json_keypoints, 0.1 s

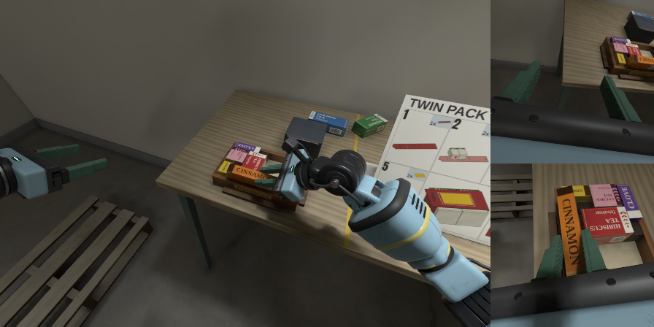R 546 -45 87, 45 68 -58, 89 -36 26, 26. L 501 333 201, 79 -44 -44, -48 -88 1, 81. Base. Head 0 46. Camera 168 0 527, 70 0 -72, 0 -100 0
{"right": {"points": [492.6, -126.7, 156.6, 525.8, -36.6, 81.1, 566.7, -53.2, 93.1]}, "left": {"points": [406.7, 385.2, 253.8, 476.8, 288.6, 201.8, 525.4, 376.9, 201.1]}, "base": [0.0, 0.0, 0.000], "head": [0.001, 0.802]}

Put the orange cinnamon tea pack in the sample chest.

{"right": {"points": [498.3, -129.7, 155.7, 528.1, -38.1, 81.0, 567.2, -54.0, 89.5]}, "left": {"points": [406.7, 385.3, 253.8, 476.7, 288.7, 201.8, 525.4, 376.9, 201.1]}, "head": [-0.002, 0.802]}
